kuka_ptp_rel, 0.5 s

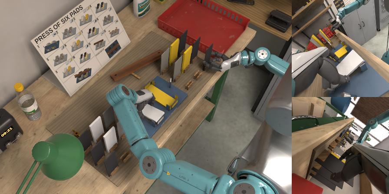R joints -10 40 13 111 108 -38 -150, 488 -332 980, 98 2 -17, -2 100 1, 34, tips 15 12 125, 15 79 126, 6 43 68. L joints 69 7 -45 49 80 -88 -58, 549 43 956, -15 -2 -99, 0 100 -2, 32, tips 15 -14 124, 15 -79 126, 6 -44 66. Torso joints 337. Base. Camera 114 597 2107, 35 -43 -83, -79 -62 0

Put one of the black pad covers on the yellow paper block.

R: GRIP(19.2)
L: PTP_REL {A1 -3.09, A2 4.89, A3 0.37, A4 15.50, A5 -3.21, A6 3.55, A7 4.24}
L: GRIP(17.6)
L: SET_middle({middle_x 0.0, middle_y -1.0, middle_z -2.4})
